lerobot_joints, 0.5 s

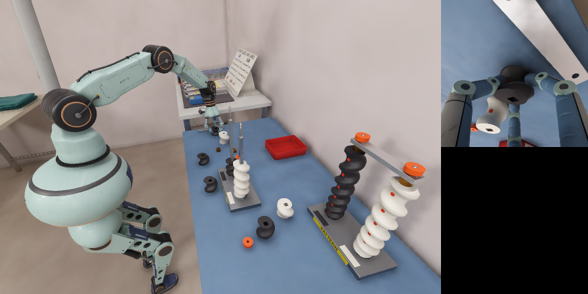R joints -19 63 61 -17 55 35, 582 159 32, -2 -22 -98, 100 -9 0, 34, tips 0 -22 145, 22 13 146, -24 13 146. Torso joints 269. Base. Camera 78 -774 619, 41 72 -56, 84 -53 -7
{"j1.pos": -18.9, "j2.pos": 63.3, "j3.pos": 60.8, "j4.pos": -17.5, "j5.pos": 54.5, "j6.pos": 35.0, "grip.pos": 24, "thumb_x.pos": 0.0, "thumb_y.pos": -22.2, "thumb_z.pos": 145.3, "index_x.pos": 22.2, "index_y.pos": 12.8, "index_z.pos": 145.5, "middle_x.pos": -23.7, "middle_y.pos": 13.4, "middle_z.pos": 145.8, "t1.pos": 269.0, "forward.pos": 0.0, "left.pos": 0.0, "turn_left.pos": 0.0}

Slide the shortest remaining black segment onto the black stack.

{"j1.pos": -17.8, "j2.pos": 51.7, "j3.pos": 69.2, "j4.pos": -17.1, "j5.pos": 57.1, "j6.pos": 32.8, "grip.pos": 13, "thumb_x.pos": 0.0, "thumb_y.pos": -15.2, "thumb_z.pos": 142.8, "index_x.pos": 10.5, "index_y.pos": 6.9, "index_z.pos": 140.8, "middle_x.pos": -11.1, "middle_y.pos": 7.1, "middle_z.pos": 140.8, "t1.pos": 269.1, "forward.pos": 0.0, "left.pos": -0.1, "turn_left.pos": 0.0}
